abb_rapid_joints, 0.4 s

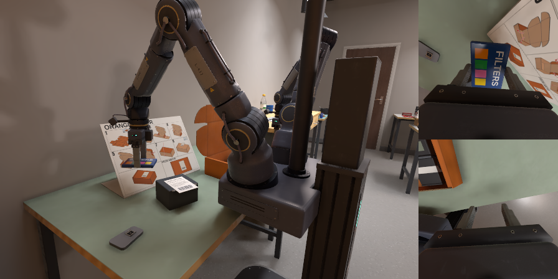R joints 7 -6 -39 135 -29 38 -24, 202 -392 148, 0 0 -100, -1 -100 0, 58. L joints 10 24 -2 107 -26 48 47, 427 312 149, 0 0 -100, 67 -74 0, 74. Torso joints 508. Base. Camera -259 744 415, 62 -75 -23, -76 -65 2
T_ROB_R: MoveAbsJ [6.8,-5.9,-38.5,135.4,-29.0,38.2,-24.0], vmax, fine, tool0;
T_ROB_R: g_MoveTo 58.4;
T_ROB_L: MoveAbsJ [10.2,23.7,-2.3,106.7,-25.8,47.8,46.8], vmax, fine, tool0;
T_ROB_L: g_MoveTo 73.8;
Set_torso [508.5];
Set_base [0.0,0.0,0.0];

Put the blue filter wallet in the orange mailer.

T_ROB_R: MoveAbsJ [6.8,-5.9,-38.6,135.4,-28.9,38.2,-24.1], vmax, fine, tool0;
T_ROB_L: MoveAbsJ [2.1,24.3,-1.6,111.1,-27.2,46.4,57.4], vmax, fine, tool0;
T_ROB_L: g_MoveTo 63.8;
